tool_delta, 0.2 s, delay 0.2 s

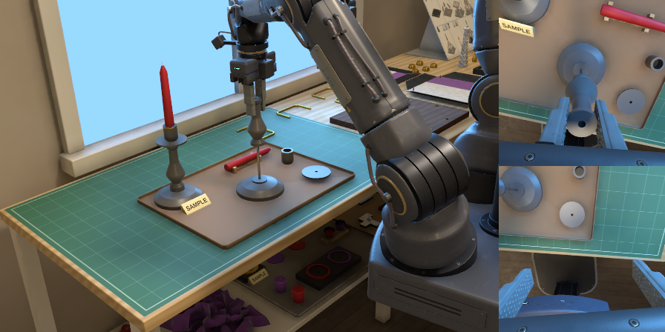R 175 364 1328, 0 100 0, 59 0 80, 110. L -10 454 1269, 0 100 1, 60 -1 80, 27. Base. Camera 668, -2 43 90, 100 5 0

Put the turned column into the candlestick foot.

R500500500500500500500 L500499565500500500494 B500500500
